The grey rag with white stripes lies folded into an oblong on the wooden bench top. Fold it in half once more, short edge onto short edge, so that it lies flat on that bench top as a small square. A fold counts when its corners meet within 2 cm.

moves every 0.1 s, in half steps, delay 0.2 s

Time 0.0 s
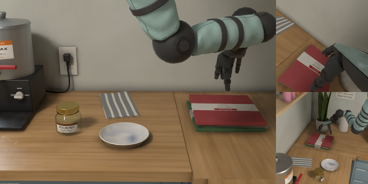C521 R570593520500600500501500600096t515488623i526605624m505606625r484606622l460602603e522546449

hold
R492502509t500503501i500497501m500496500r500496500l501497501
R477508523500498500500t500507501i499493501m500493500r501493500l501495503
R461514535500496500500t500510501i499490501m500490500r501490500l502493503
R450518541500496500500t500511500i499490500m500489500r501490500l501494503
R438520547500496500500t500510500i499490500m500489500r501490500l501495502
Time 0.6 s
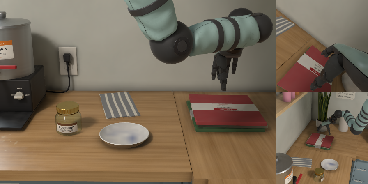C521 R565595525500600500500500600089t515495624i525598626m505599625r485599622l461597606e519547450

R428522552498494499500t500511500i499490500m500489500r501490500l501494502
R420524550497494501500t500511500i499490500m500489500r501489500l502492502
R417526547499496502500t500511500i499490500m500489500r501489500l502491501
R415526540498494499500t500511500i499489500m500489500r501489500l502490501
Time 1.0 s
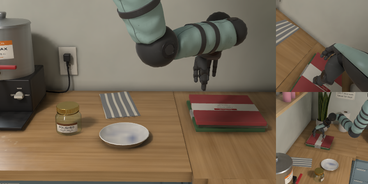C521 R550599536499600498496502600062t515508624i524585626m505585625r486586622l463589609e510550453

R411528534498494499500t500504500i500498500m500499500r500495500l502492500
R409528529497494501500t501518497i499491498m500495499r500495500l502492500
R408528521496494500500t500499500i500497500m500497500r500498500l500498500
R406526516496494498500t499500500i500497500m500495500r500497500l501497500
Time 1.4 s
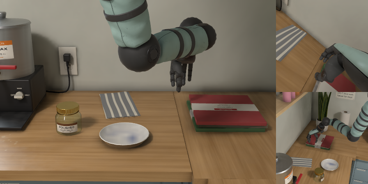C521 R530606543499600496491504600043t515519624i523576625m505578625r487576622l466577609e500553453

R405528509496494498500t500504500i500497500m500499500
R406528501496492500500t501522495i499489498m500496499
R407528495494492499500t500501500i500499500m500499500
R412528488494494498500t500492501i500504500
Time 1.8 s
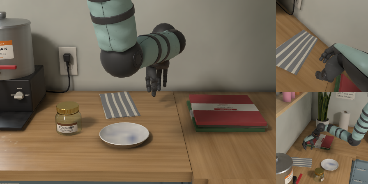C521 R509612545500600492486508599028t515529623i522569625m505573625r487573622l466574609e490556450

R418526482494494498500i501507501m500502501
R432522482494494498500
R444518483496494498500
R462512486
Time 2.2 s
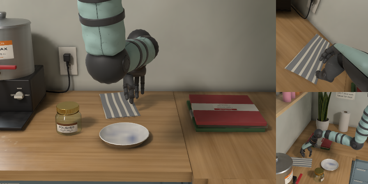C521 R491617542503599488482513597037t515521624i523573625m505573625r487573622l466574609e483557444

R485504494
hold
R502500501497500501500
hold
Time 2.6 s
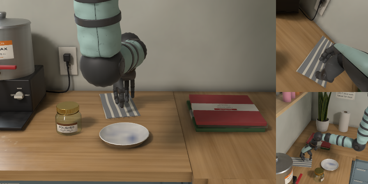C521 R487619540503599487480513597038t515521624i523573625m505573626r487573622l466574609e482558442

R502500501500500500500
R501500498
hold
R499508502
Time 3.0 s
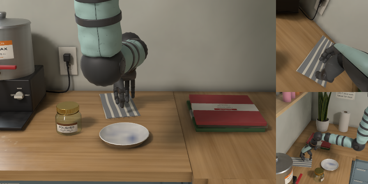C521 R487619540503599486480514597038t515521624i523573625m505573626r487573622l466574609e482558442

R497524501
R497532501
R499530502
R499520502
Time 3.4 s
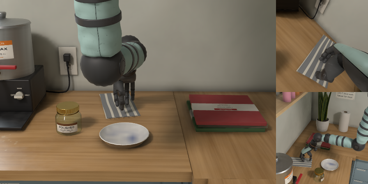C521 R486623540503599486480514597038t515521624i523573625m505573626r487573622l466574609e482558442

R499512497
hold
Ri500504501
Ri500505501m500504501
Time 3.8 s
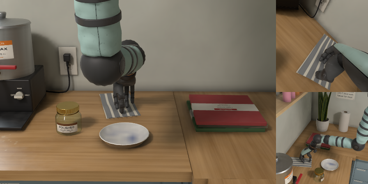C521 R486625541503599487480513597035t515521624i523570624m505571625r487573622l466574609e482557443

R503510488
R504506476i501506501m500505501
R507506464i500505502
R508508456m500502501
R508510456
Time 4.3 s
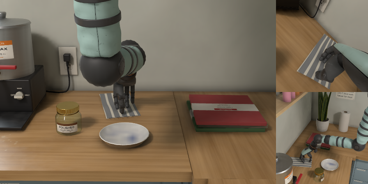C521 R487624538503599488480512597040t515521624i523576625m505575625r487573622l466574609e481558439

R506510457i500497500m500498500
R504502469i500495499
R500488485i499494499
R496474514500500500500i500495499
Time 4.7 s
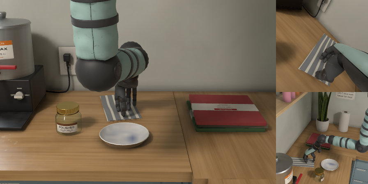C521 R488624532502599488480512597041t515521624i523578626m505575626r487573622l466574609e479558433

R492468540504500500500i500498500m500499500
R487474562506500501500
R482484577508500501500
R478492586508500501500
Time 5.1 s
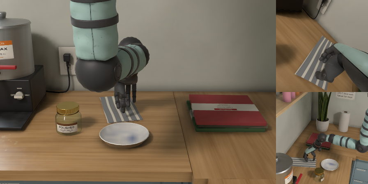C521 R487619536503599489480511597037t515521624i523572625m505573626r487573622l466574609e481558438

R475498587507500503500
R477502590507500503500
R477508588506500501500
R479512580506500501500
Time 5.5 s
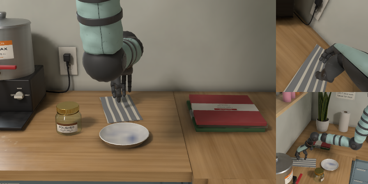C521 R482618555501600495480505598037t515520624i523572626m505573626r487573622l466574609e483555454

R483514569
R491512546
R496504520
hold
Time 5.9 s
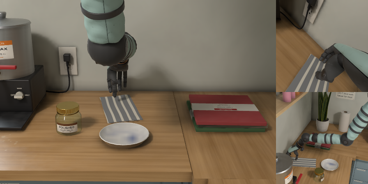C521 R478620572500600498480502598037t515520624i523572626m505573626r487573622l466574609e483550468

hold
R501502503
R498512506
R494520508
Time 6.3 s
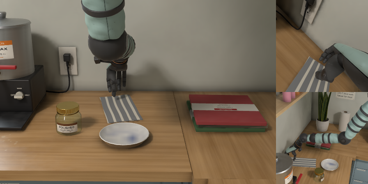C521 R478620573500600498480502598037t515520624i523572626m505573626r487573622l466574609e483550469

R495524507
R499522502
R500514500
Ri500501500
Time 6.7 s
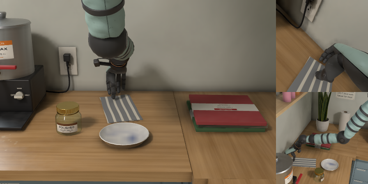C521 R477625575500600498480502598037t515520624i523572626m505573626r487573622l466574609e483549471

Ri500502500
Ri500503500m500502500
Ri500499500m500499500r500498500l500498500
R501506494t500504500i500496500m500495500r500495500l501495500
R501506492m500495500r500495500l501495500
R502506490t500504500i500496500m500495500r500495500l501495500
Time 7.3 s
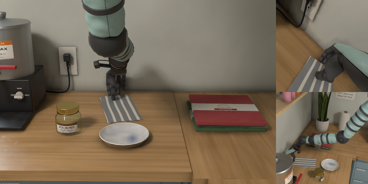C521 R477625575500600498480502598037t515520624i523572625m505572625r487572622l466573609e483549471

R502506490t500504500i500496500m500495500r500495500l501495500
R501506487t499504500i500496500m500495500r500495500l501495500
R501506487i500495500m500495500r500495500l501495500
R502506490t500503500i500495500m500495500r500495500l501495500
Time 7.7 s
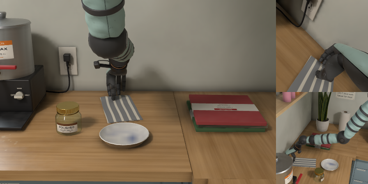C521 R477625574500600498480502598027t516524624i522567625m505565625r488566622l468567609e483550470

R502506490t500503501i500495500m500495500r500495500l501495500
R502506490i500495500m500495500r500494500l501495500
R501506487t500503500i500495500m500495500r500494500l501495500
R501508487t499505500i499495500m500495500r501494500l501495500
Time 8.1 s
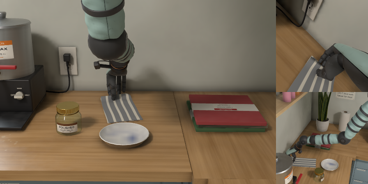C521 R478625573500600498480502598016t515529624i522561625m505559625r488559622l469560609e483550468

R503508488i499494500m500495500r501494500l501495500
R502506490t500504501i499494500m500495500r501494500l501495500
R503506488t500505500i499493499m500494499r501494499l501495500
R503506488t500506500i499493499m500494500l501495500
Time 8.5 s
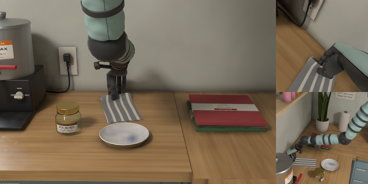C521 R478625571500600498480502598007t515533624i521556626m505554626r489552622l470554609e483551467

R502504490t499502499m500494499
R501492487t501519493i499487495m500493496
R503478484500500500500t504537483i498478490m500489493r500499500
R503462482502500501500t506548473i498473486m500486491
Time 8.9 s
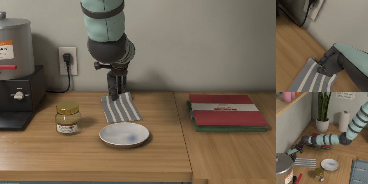C521 R478624570500600498480502598004t515533625i521553626m505551627r489548622l472549610e483552465

R505452478504500502500m500486492
R508448466
R509448454r501492496
R512458442t507543475
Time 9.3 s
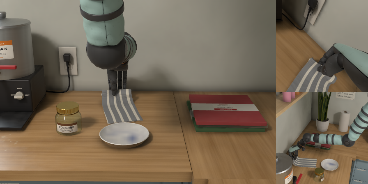C521 R479616565500600500480500598000t514538624i521554627m505552627r489550623l472548609e483554457

R513470434
R517484431m500483490
R513494438
R507498464
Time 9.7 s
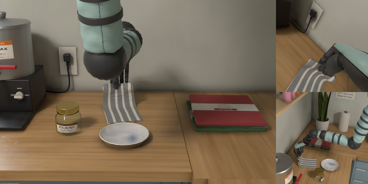C521 R482607552500600500480500598000t514539624i521554627m505553627r489549622l472548609e482557445

hold
R500500500
R500500500
hold
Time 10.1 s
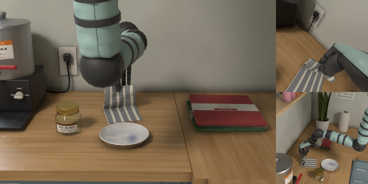C521 R483607546500600500480500598000t514539624i521554627m505553627r489548622l472548609e481558441

hold
hold
R502510486
R506520470500498500500
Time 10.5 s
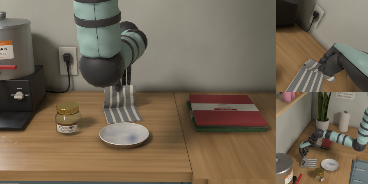C521 R483607546500600500480500598000t514539624i521554627m505553627r489548622l472548609e481558441

R507532459
R508540462
R505546467
R505544478
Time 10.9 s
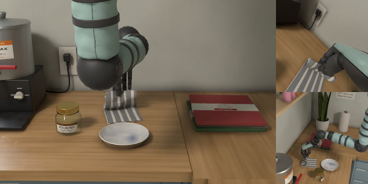C521 R484612539500600500479500598000t514539624i521554627m505553627r489548622l472548609e480558434

R504538486
R502530490501500498500
R501518494
hold
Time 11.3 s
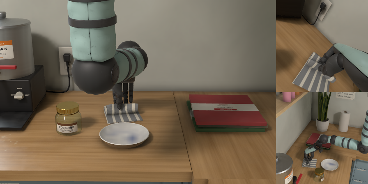C521 R485621535500600500479500598000t514539624i521554627m505553627r489548622l472548609e478558431

hold
hold
R500502496t506537480i498476488m500487492r500497498l499503500
R501502494t503514493i500494496m500502497r499508500l497514502
R501502494t501486500i502518500m500518498r498524500l495522501
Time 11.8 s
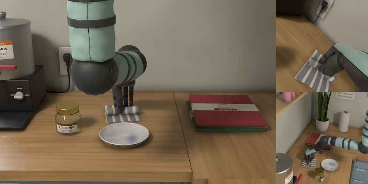C521 R485622534500600500479500598000t514539624i521554627m505553627r489548622l472548609e478558430

R501500494t501475501i502518499m500521499r498527500l495522500
R501500494t501472501i502523498m500520499r498521499
R501500494t500484501i501513499l498508499
R501498494497500501500t500496500i501506500m500504500l499506499
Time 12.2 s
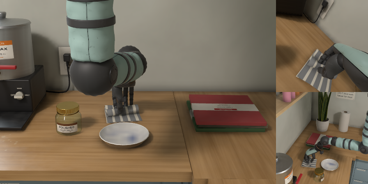C521 R485623533500600500479500598032t515523624i522569626m505572626r487573622l467571610e478558429

R501496494494500499500
R502496494493500497500t500502500i500499500
R501496492492500499500
R502496486490500498500
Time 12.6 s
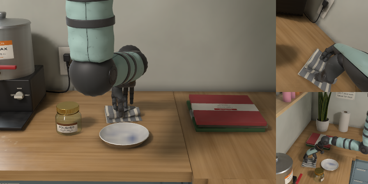C521 R486622531501600497479503598049t515515624i523579625m505579625r486579621l465579609e478558429

R504494480486500496500
R502494475484500497500
R505494474484500497500
R504494476485500496500
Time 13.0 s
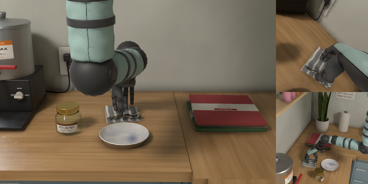C521 R486621527503599488479512597048t515515624i523578625m505578626r486579621l465579609e478558429

R502494479488500497500
R501490487500498500500
R502486494510500502500
R500484500517500505500
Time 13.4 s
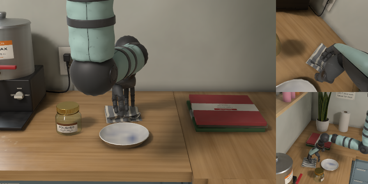C521 R487619522505598480479521596048t515515624i523578625m505578626r486579621l465579609e478558429

R502480505522500505500
R513480510522500505500
R523482517520500504500
R539490526514500504500
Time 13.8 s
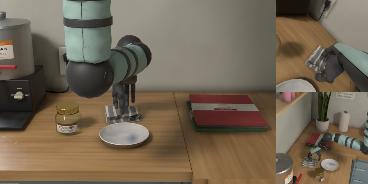C521 R487615523502600493479507597048t515515624i523578625m505578626r486579621l465579609e476558425

R547500531
R552502536502500501500
R546504531
R527504518
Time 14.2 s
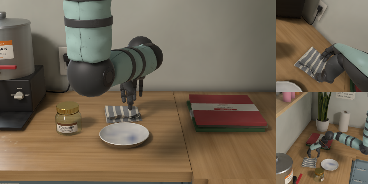C521 R496614529500600501479498598048t515515624i523578625m505578626r486579621l465579609e479558432

hold
hold
hold
R479502498494502498500t500502500i500498500m500498500r500498500l500498500
